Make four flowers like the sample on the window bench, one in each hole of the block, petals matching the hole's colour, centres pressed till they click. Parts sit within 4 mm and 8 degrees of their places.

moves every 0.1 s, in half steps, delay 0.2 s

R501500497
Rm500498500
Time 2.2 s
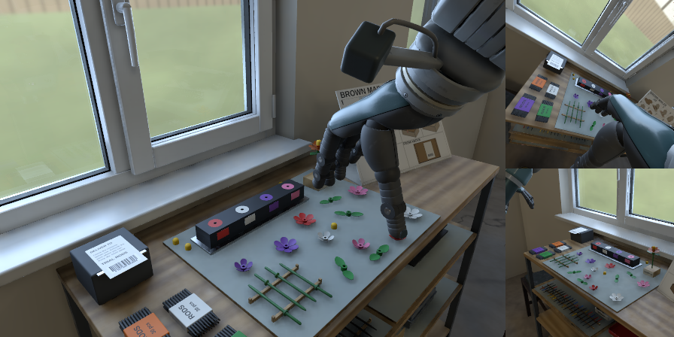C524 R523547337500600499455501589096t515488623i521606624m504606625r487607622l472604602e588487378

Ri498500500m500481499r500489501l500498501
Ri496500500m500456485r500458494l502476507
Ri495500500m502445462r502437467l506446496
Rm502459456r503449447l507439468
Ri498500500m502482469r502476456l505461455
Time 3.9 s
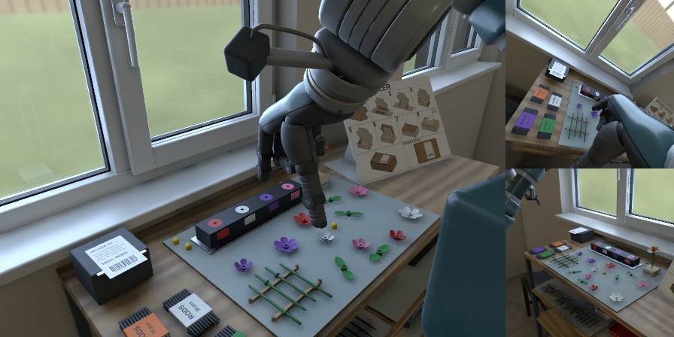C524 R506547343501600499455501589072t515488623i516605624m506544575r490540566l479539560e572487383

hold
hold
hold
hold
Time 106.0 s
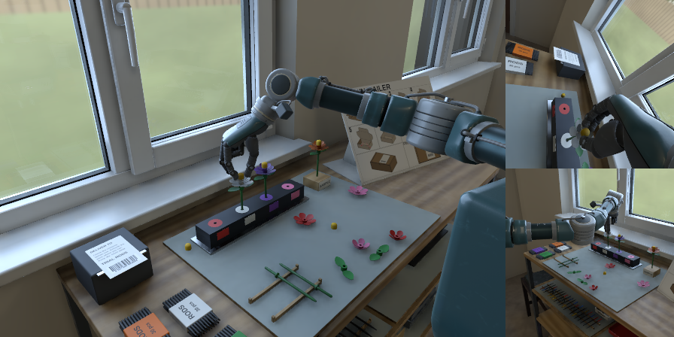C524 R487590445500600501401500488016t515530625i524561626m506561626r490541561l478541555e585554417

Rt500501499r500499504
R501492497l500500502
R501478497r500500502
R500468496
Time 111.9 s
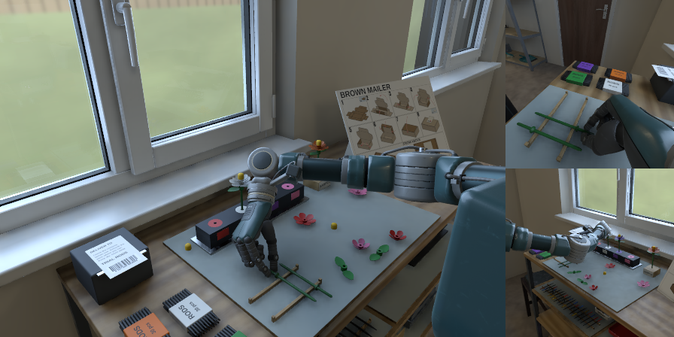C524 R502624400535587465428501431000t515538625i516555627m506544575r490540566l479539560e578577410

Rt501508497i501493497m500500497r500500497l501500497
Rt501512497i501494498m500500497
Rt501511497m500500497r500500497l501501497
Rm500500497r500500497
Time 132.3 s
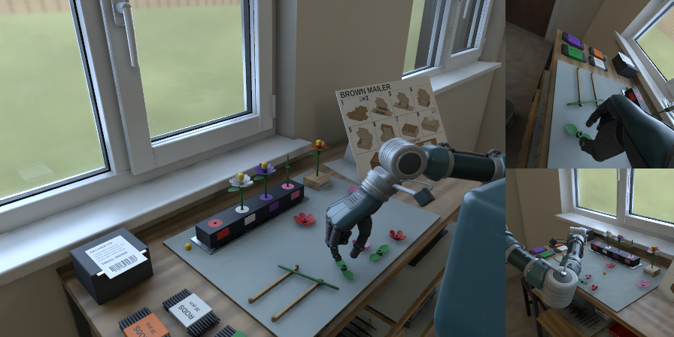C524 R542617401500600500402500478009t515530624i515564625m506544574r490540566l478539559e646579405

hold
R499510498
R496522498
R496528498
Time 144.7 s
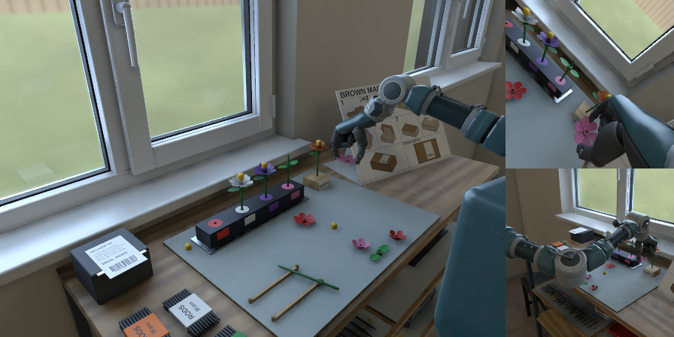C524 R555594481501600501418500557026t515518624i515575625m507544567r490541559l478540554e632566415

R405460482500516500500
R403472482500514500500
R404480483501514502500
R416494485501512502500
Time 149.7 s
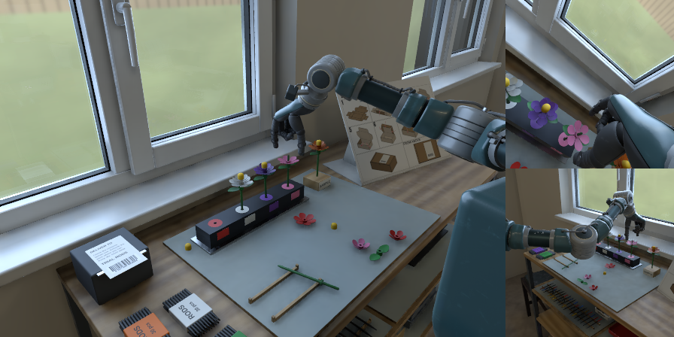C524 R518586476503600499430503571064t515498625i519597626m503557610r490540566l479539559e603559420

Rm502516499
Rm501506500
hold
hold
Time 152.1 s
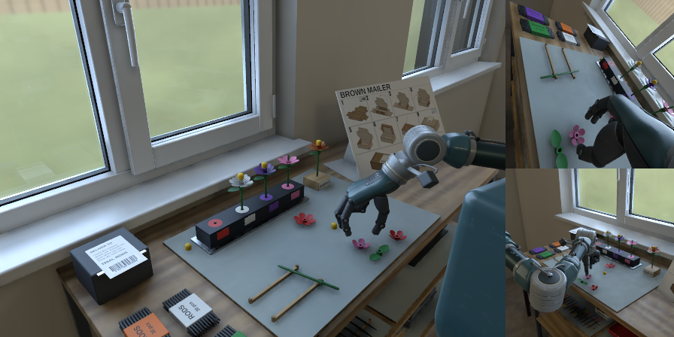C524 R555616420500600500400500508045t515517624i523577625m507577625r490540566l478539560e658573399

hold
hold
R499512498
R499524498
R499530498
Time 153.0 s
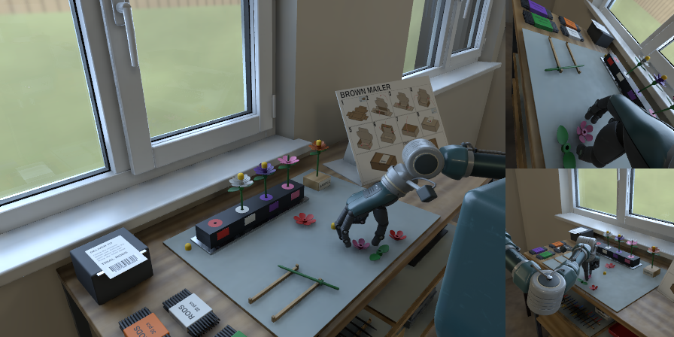C524 R555623420500600500400500509045t515517624i523577625m507577625r490540566l478539560e658575398

Rt500503500i500497500m500497500
Rt500505500i500495500m500495500
Ri500495500m500495500
Rt500504500i500495500m500495500
Rt500504500i500495500m500495500
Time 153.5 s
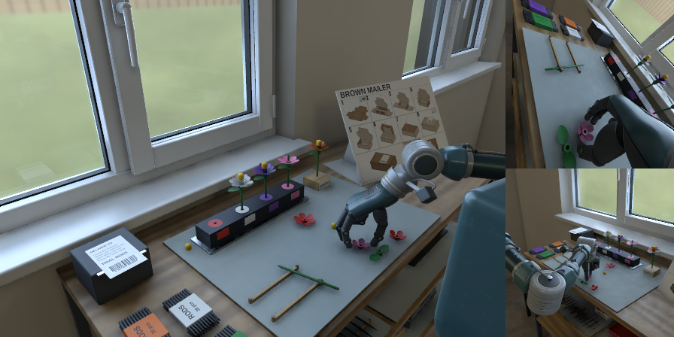C524 R555623420500600500400500509037t515521624i523573625m506573625r490540566l478539560e658575398

R500500496t500500499i500499500m500499500
Rt500501500r500500499l500500499
Rr500500498
Rt500503500i500499500l501500498
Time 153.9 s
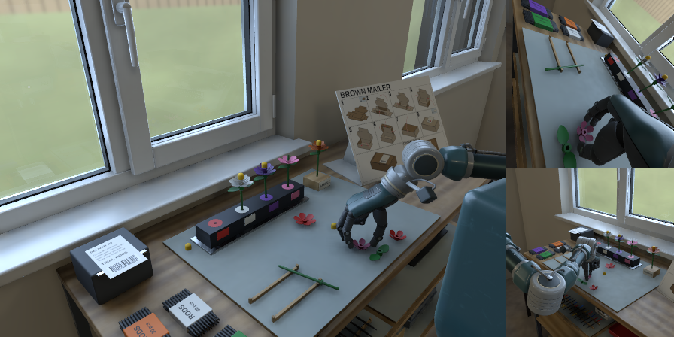C524 R555623420500600500400500509036t515520624i524571626m507571626r490540566l478539559e658575398

Rm500499500
Ri500498500
R499496498
R497484499r500501499e500488504
R495468503500502500500
R486444519500506500500
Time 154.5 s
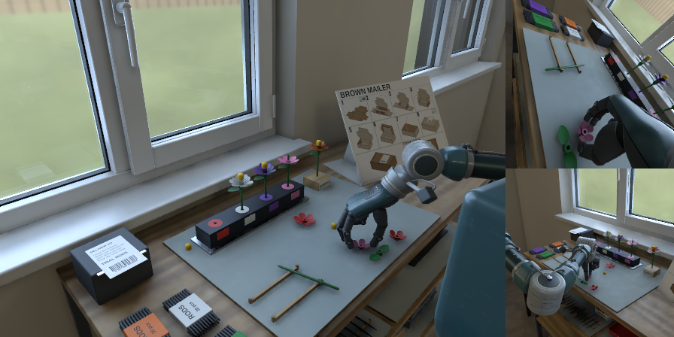C524 R555622420500600500400500509035t515521624i524571626m507571626r490540564l479539558e658574398

R475426535500512500500
R461420551500516500500
R455424562502516499500
R450430570502516499500
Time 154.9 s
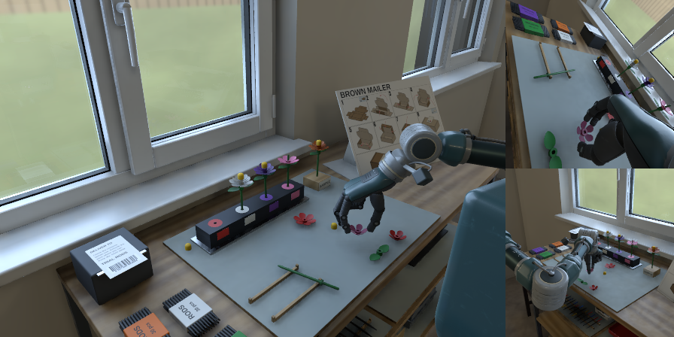C524 R551610425500600500401500515035t515521624i524571626m507571626r490541563l479539557e652572403

R448438574500518500500
R445444578500518500500
R444448579503518501500
R442452580503518501500
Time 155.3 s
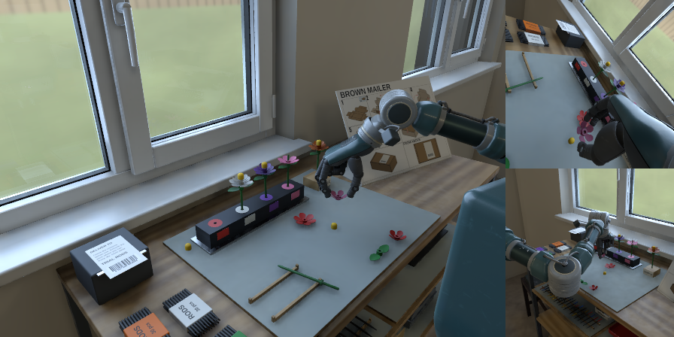C524 R541597441500600499404500526035t515521624i524571626m507571626r490541563l479539557e637570412

R441456583500518500500e417472527
R440462584500516500500e417466522
R443468582503516501500
R448480571503514501500
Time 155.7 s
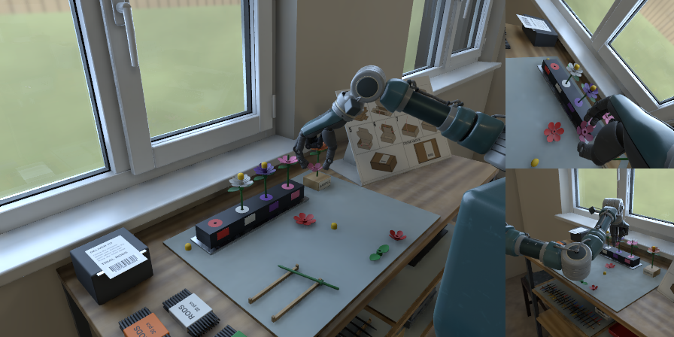C524 R529587459500600499408501538035t515521624i524571626m507571626r490541563l479539557e620564418

R457492559503512501500
R471506540
R484512522503504501500
R494510509
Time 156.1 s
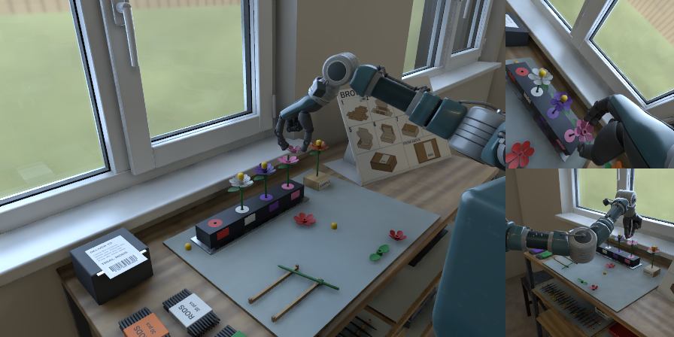C524 R519584473500600500412500547035t515521624i524571626m507571626r490541563l479539557e606560420

hold
hold
hold
R500502500499498498500
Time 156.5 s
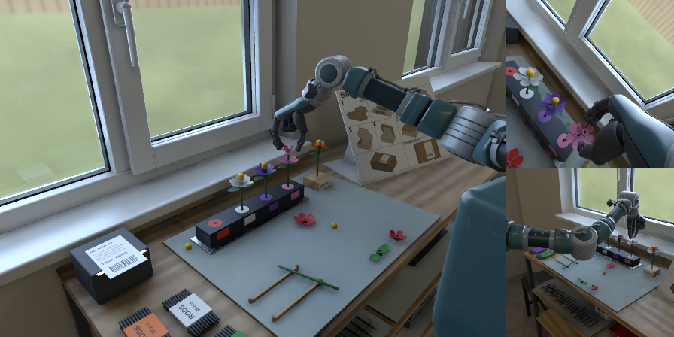C524 R518585475500600501412500547035t515521624i524571626m507571626r490541563l479539557e605560420

R499506503
R498510501499498498500
R499512498
R498512497
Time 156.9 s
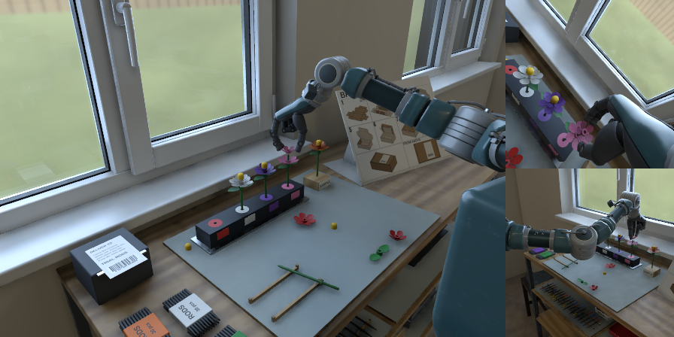C524 R518587476501600500411501547035t515521624i524571626m507571626r490541563l479539557e604560420

R500514496
R500516496
R500516496t501502500
R500508496t500501500i500499500
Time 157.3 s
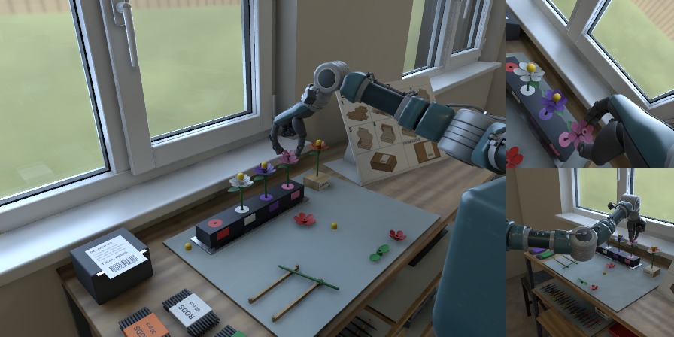C524 R518590476501600500411501546035t515521624i524571626m507571626r490541563l479539557e604562419

Rt500499500i500501500m500501500
Rt500499500i500502500m500502500
Rt500498500i500503500m500503500
Rt500497500i500503500m500503500
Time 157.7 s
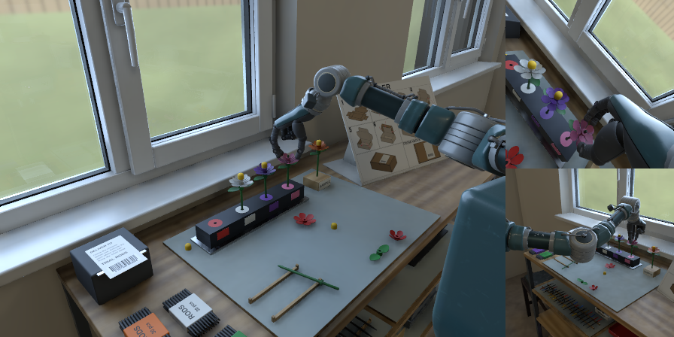C524 R518591476501600500411501546037t515520625i524572626m507572626r490541563l479539557e604562419

Rt500496500i500505500m500505500r500500501l500500501
Rt500498500m500503500r500500502
Ri500502500l500500502
hold
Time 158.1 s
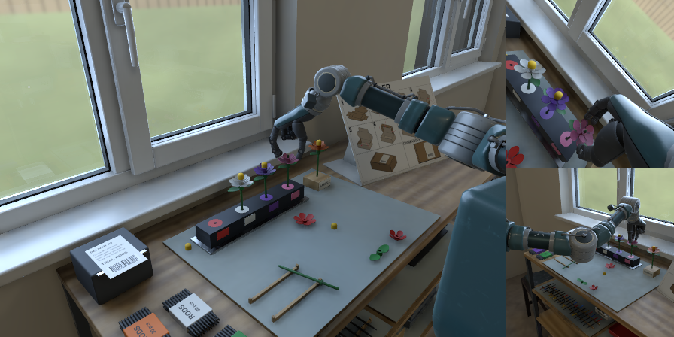C524 R518591476501600500411501546045t515517625i524577626m507577626r490541564l479539558e604562419

hold
Rr500499501
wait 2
R498486497
R497468495502498499500t500503500i500495500m500496500
R488444484502496499500t500509500i500490500m500491500
R473428472500492500500t500503500i500496500m500497500
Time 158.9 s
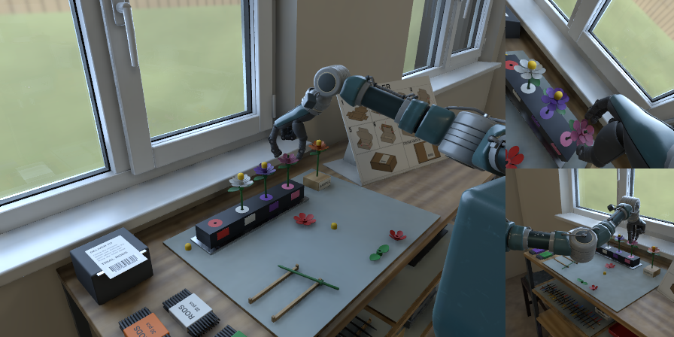C524 R518590476501600500411501546045t515517625i524577626m507577626r490540566l479539559e604561419

R450438451500488500500t501513498i499493499m499493498r500500499l500500499
R431458437500486500500t500502500i500495500m500497500r499500500l500500501e457478496
R421484429500486500500t500504500i500495500m500495500l500500501e453490494
R420500428501486502500i500499499m500499500e453498494
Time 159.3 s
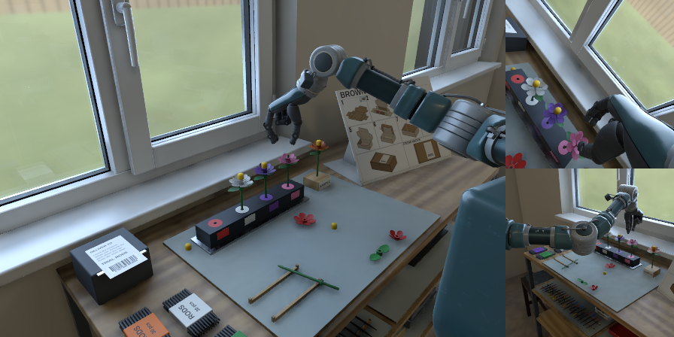C524 R511578469501600500409501540027t515526624i523569626m506569625r490540566l479539559e597555420

R420514428501486502500t501517496i499491497m500492497r500501498l500500498
R421522429500486500500t500501500i500499500m500498500r501500500l500500499
R421528429500486500500t500505499i500497500m500497500r500500499
R423536428500486500500t499493502i501504502m500502502r500500501
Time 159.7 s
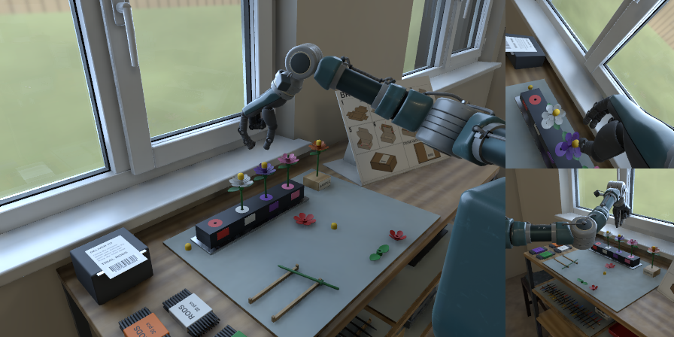C524 R494578455501600501405500531013t516534623i523561624m506563624r490540565l478539559e587556418

R425542432500486500500i500502501
R426546433500486500500m500502500
R428552437501486502500
R431558437501486502500
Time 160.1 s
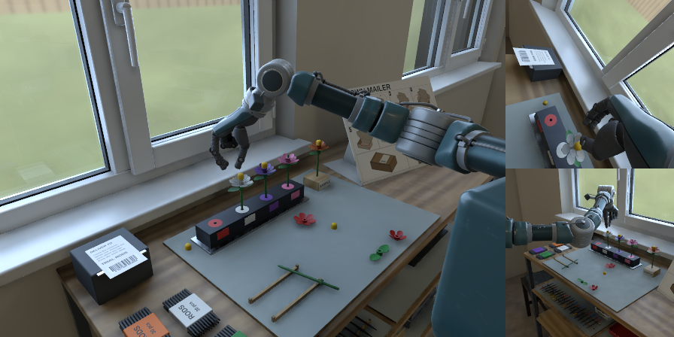C524 R478586441501600501402501521019t515530624i524564626m506564626r490540566l478539559e576560414

R437566443501486502500e451524472
R441570445500486500500
R451572453500488500500
R461572461500490500500e468516476
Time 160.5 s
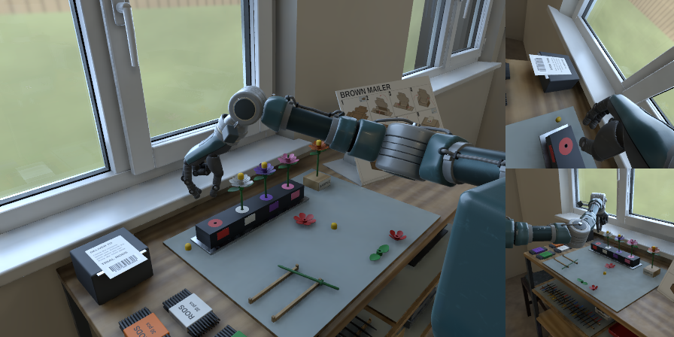C524 R464599429501600501401501511021t515529625i523564626m506565625r490540566l478539559e566565408

R475562476501492502500e482502487
R486550485501494502500e487500491
R495538492501496502500e494504494
R497528492e495504496
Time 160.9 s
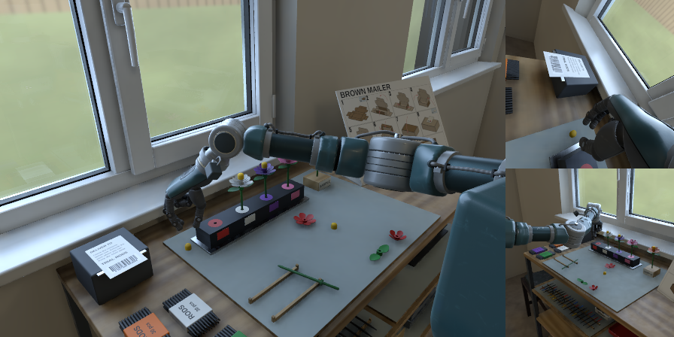C524 R457613423501600501400501504021t515529625i523564626m506565625r490540566l478539559e561567404

R500514496500498500500
hold
hold
hold
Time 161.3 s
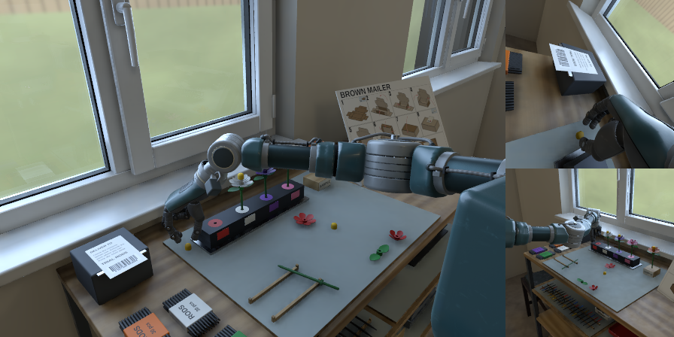C524 R456618422500600502400500502021t515529625i523564626m506565625r490540566l478539559e560568404

hold
hold
R502498499
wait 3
R501512497e499498498
R502524499e499498498
R502528499e498504497
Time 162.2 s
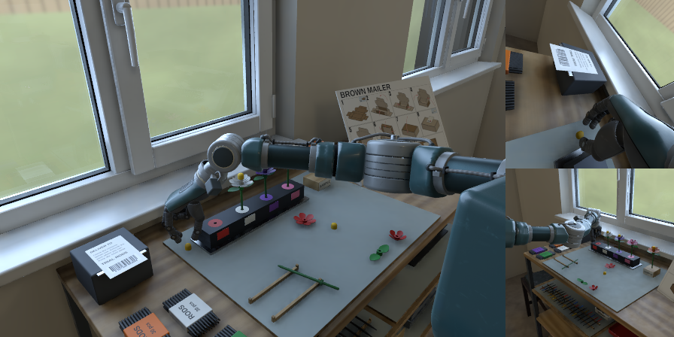C524 R456618422500600501400500502021t515529625i523564626m506565625r490540566l478539559e560568404

R502524499e497508495
hold
R501504497
hold
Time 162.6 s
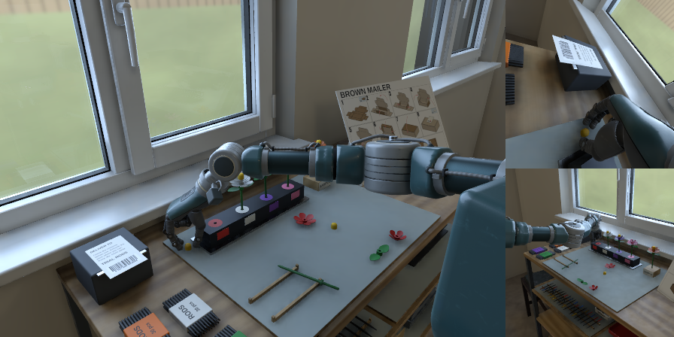C524 R456623422500600502400500502021t515529625i523564626m506565625r490540566l478539559e560568404

Rt500506500i500493500m500496501
hold
Rt500506500i500493499m500495500
Rt500505499i500493499m500494499
Rt500501500i500498500m500494500
